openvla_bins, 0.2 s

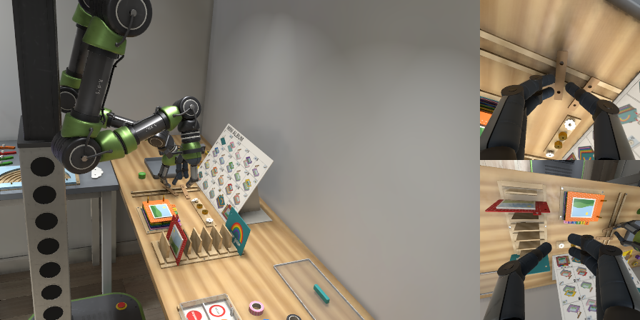R -176 63 1324, -21 78 59, -49 -60 63, 25, tips 0 -22 146, 12 20 147, -12 21 147. L -291 95 1695, -13 91 39, 73 -18 66, 16, tips 0 17 145, 12 -16 146, -12 -16 146. Base. Camera 1629, 12 -91 -39

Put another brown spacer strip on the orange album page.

128 128 128 128 128 128 51 128 128 128 128 128 128 128 128 128 126 138 132 128 126 127 31 128 128 128 128 128 128 128 128 128 128 128 128
